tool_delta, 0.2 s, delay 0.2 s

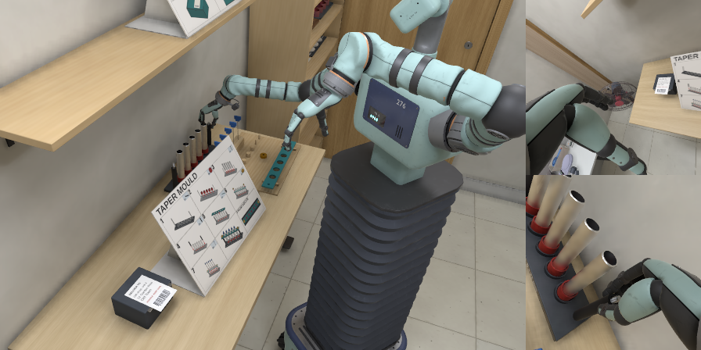R -169 955 1542, -3 100 0, -99 -3 -12, 10, tips 13 28 104, 18 49 105, 3 51 105. L 117 515 801, 0 100 0, 86 0 51, 81, tips 13 10 103, 18 -89 104, 3 -90 105. Base. Camera 1067, 3 61 79, 100 -5 0

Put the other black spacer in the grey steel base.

R500500511500500500490t501512496i499492497m500495498 L500500500 B500500500
